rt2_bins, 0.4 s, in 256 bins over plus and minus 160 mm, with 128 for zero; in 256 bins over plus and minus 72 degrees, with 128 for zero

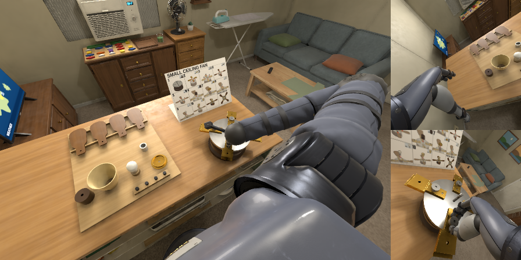R 313 -427 138, 1 1 -100, 42 -91 -1, 19, tips 14 29 124, 24 63 125, 6 62 125, -10 42 56, -22 42 51. L 379 331 432, 0 0 -100, -100 0 0, 96, tips 15 12 123, 21 -106 124, 4 -106 125, -13 -107 122, -28 -104 102. Base. Head -40 50. Camera 108 -49 714, 49 -41 -77, -64 -77 0

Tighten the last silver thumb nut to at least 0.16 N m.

0 127 128 129 128 128 95 201 125 112 133 129 135 130 128 135 131 128 128 128 128 128 128 128 128 128 128 128 128 0 128 128 128 128 128 128 128 128 128 128 128 128 128 128 128 128 128 128 128 128
